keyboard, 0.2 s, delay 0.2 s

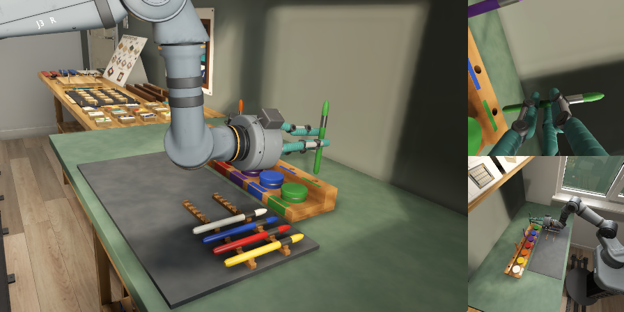R 185 216 715, 83 10 54, -19 -87 46, 19. Base. Camera 1158, 2 34 94, 100 -5 0

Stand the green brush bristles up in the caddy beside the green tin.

> f11 x19
